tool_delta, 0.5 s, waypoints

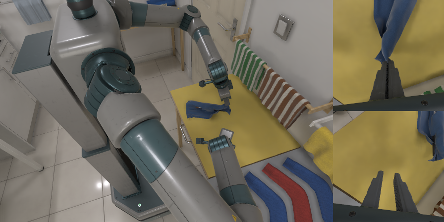R 198 782 427, 27 82 51, 38 -57 72, 24. L 253 761 657, 32 94 10, -5 -9 99, 2. Base. Camera 1641, -7 77 63, 100 9 0

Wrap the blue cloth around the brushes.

R500500500 L500500500500500500498 B500500500
